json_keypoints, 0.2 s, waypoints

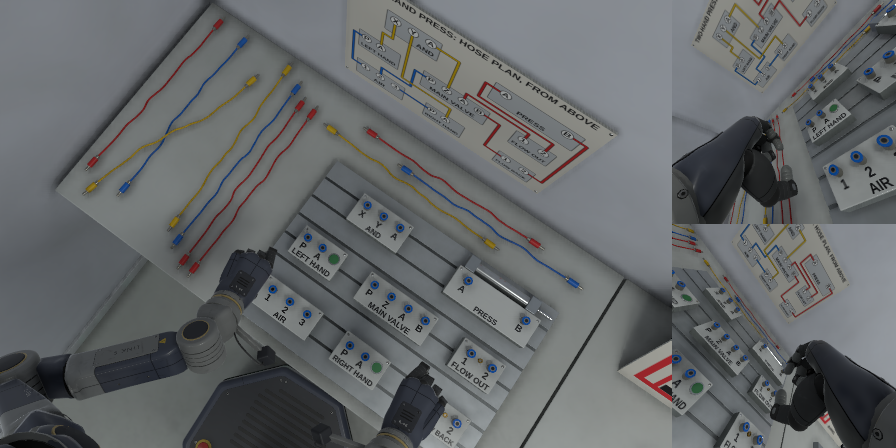R 391 -154 205, 25 -23 -94, 97 11 22, 13, tips 17 27 107, 18 67 108, 6 44 74, -10 40 67, -21 39 59. L 427 208 123, 20 19 -96, -98 3 -20, 13, tips 17 -27 106, 17 -67 108, 6 -43 74, -10 -40 66, -21 -39 60. Base. Camera 388 10 1237, 17 10 -98, 52 -85 0
{"right": {"points": [362.0, -127.2, 318.4, 375.4, -156.3, 201.6, 407.5, -152.6, 209.0], "thumb": [17.2, 26.9, 106.9], "index": [17.7, 66.7, 107.7], "middle": [6.0, 43.5, 74.4], "ring": [-10.0, 40.0, 66.5], "little": [-20.8, 39.2, 59.4]}, "left": {"points": [402.8, 185.5, 237.9, 411.0, 208.6, 119.2, 443.6, 207.5, 125.9], "thumb": [17.0, -27.0, 106.1], "index": [17.2, -67.1, 107.8], "middle": [6.2, -43.5, 74.3], "ring": [-9.8, -40.4, 66.2], "little": [-21.3, -39.2, 59.8]}, "base": [0.0, 0.0, 0.000]}

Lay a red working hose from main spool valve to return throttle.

{"right": {"points": [362.7, -126.8, 318.3, 376.0, -155.9, 201.5, 407.8, -152.2, 208.8], "index": [17.7, 66.8, 107.8], "middle": [6.0, 42.9, 74.0], "ring": [-10.1, 40.3, 66.2], "little": [-20.5, 38.6, 59.7]}, "left": {"points": [403.4, 185.9, 237.6, 411.3, 208.9, 118.9, 444.1, 207.8, 125.6], "thumb": [17.0, -26.8, 106.2], "index": [17.0, -66.8, 107.4], "middle": [6.1, -43.5, 74.4], "ring": [-9.8, -40.4, 65.7], "little": [-21.0, -39.2, 59.8]}, "base": [51.9, 14.7, -0.047]}
